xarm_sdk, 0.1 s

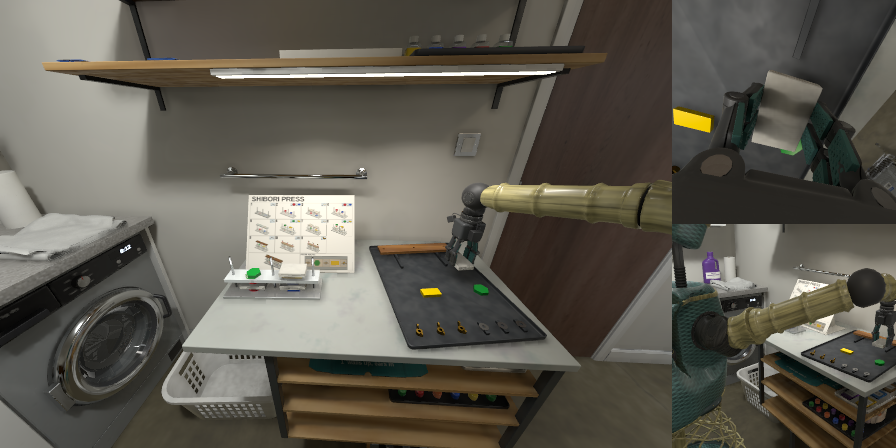R 727 -580 85, 1 0 -100, -9 -100 0, 55. Base. Camera 141 -21 539, 89 -16 -43, -18 -98 0
arm.set_servo_cartesian([727.4, -579.5, 85.1, -179.9, -0.5, -5.1])
arm.set_gripper_position(421)
base.move(0.0, 0.0, 0.0)

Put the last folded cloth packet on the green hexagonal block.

arm.set_servo_cartesian([733.0, -516.3, 102.3, -179.9, -0.3, -1.3])
arm.set_gripper_position(384)
